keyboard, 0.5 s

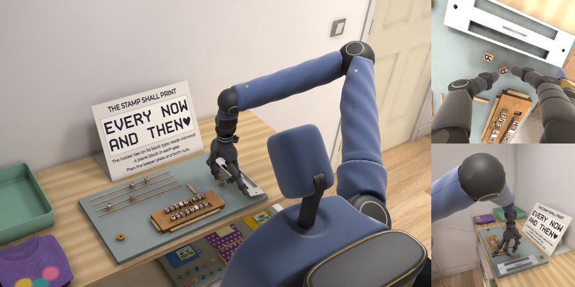R 96 1245 1462, 0 100 0, 76 0 -65, 72, tips 0 -20 177, 15 24 178, -15 126 155. Base. Camera 1310, 4 60 80, 100 -6 0

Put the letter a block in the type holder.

> d1 f11
